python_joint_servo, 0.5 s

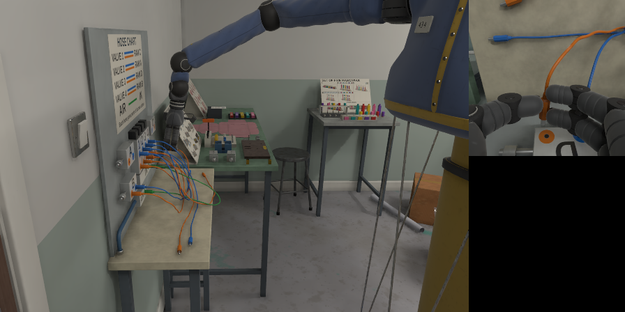R joints 90 66 -116 80 -56 0 32, 783 -699 145, 15 -1 -99, 27 96 3, 3, tips 0 -16 160, 15 8 161, -15 10 162. Torso joints 912. Base. Camera 870 772 606, -22 -92 -32, -97 23 1
arm.servo_j([1.564, 1.144, -2.022, 1.400, -0.971, 0.006, 0.552])
arm.gripper.move(0.003)
arm.move_thumb(0.000, -0.016, 0.160)
arm.move_index(0.015, 0.008, 0.161)
arm.move_middle(-0.015, 0.010, 0.162)
torso.move(0.912)
base.move(0.000, 0.000, 0.000)

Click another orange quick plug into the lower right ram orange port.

arm.servo_j([1.555, 1.104, -2.035, 1.334, -0.949, 0.053, 0.447])
arm.gripper.move(0.000)
arm.move_thumb(0.000, -0.001, 0.151)
arm.move_index(0.015, -0.004, 0.153)
arm.move_middle(-0.015, -0.005, 0.154)
